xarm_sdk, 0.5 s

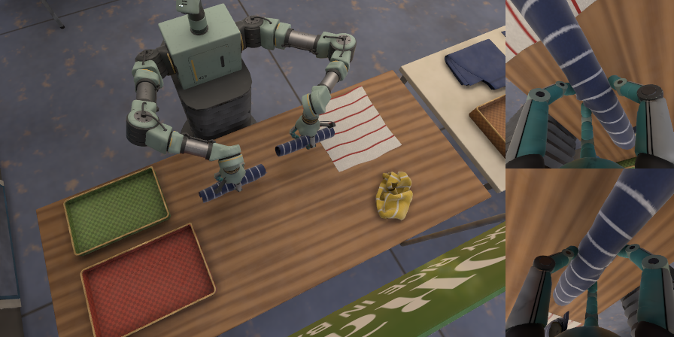R 553 -93 120, 1 0 -100, -100 -6 -1, 69, tips 0 -29 152, 39 29 147, -40 29 147. L 500 244 126, 4 0 -100, 100 1 4, 45, tips 0 39 148, 20 -18 145, -19 -18 144. Base. Camera 926 -187 1203, -34 16 -93, 41 91 1
right.set_servo_cartesian([552.6, -93.4, 120.0, -179.3, 0.1, -86.5])
right.set_gripper_position(412)
right.move_thumb(0.0, -29.0, 151.6)
right.move_index(39.3, 29.4, 146.8)
right.move_middle(-39.6, 29.2, 147.0)
left.set_servo_cartesian([500.0, 243.5, 126.2, 177.5, 0.0, 90.6])
left.set_gripper_position(272)
left.move_thumb(0.0, 39.4, 147.5)
left.move_index(19.7, -17.8, 145.0)
left.move_middle(-19.1, -18.0, 144.4)
base.move(0.0, 0.0, 0.0)

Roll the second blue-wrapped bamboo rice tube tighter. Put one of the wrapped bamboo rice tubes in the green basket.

right.set_servo_cartesian([537.0, -71.5, 138.1, -182.9, 0.0, -89.4])
right.set_gripper_position(321)
right.move_thumb(0.0, -15.5, 147.8)
right.move_index(38.3, 22.7, 146.7)
right.move_middle(-38.3, 22.5, 146.9)
left.set_servo_cartesian([457.1, 268.8, 135.0, 178.0, 0.0, 90.1])
left.set_gripper_position(183)
left.move_thumb(0.0, 19.3, 141.5)
left.move_index(11.4, -6.6, 140.4)
left.move_middle(-10.6, -6.0, 139.7)
base.move(0.1, 0.2, 0.0)
